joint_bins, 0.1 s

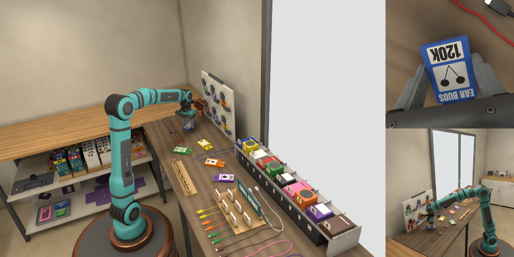R joints -34 9 102 0 70 -4, 611 372 844, -1 -1 -100, -61 79 0, 55. Camera 97 -1264 1759, 28 83 -48, 92 -37 -11

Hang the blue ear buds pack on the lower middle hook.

127 122 135 122 108 147 118
